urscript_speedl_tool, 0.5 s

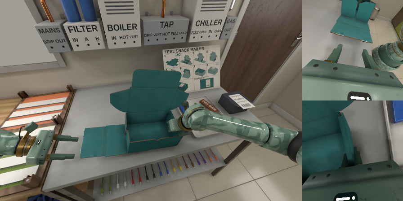R 102 505 346, -28 88 37, 95 20 25, 9. L -313 463 232, 84 50 21, 24 0 -97, 62. Base. Head -14 42. Camera 1314, 0 67 74, 100 0 0

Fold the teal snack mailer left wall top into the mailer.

speedl(in_tool([-0.001, 0.001, -0.001, 0.02, -0.01, 0.01]), a=5) # right
rq_move(255) # right
speedl(in_tool([0.055, -0.001, 0.114, -0.01, -0.03, 0.03]), a=5) # left
rq_move(111) # left
set_base([0.000, 0.000, 0.000])
set_head([0.00, 0.00])
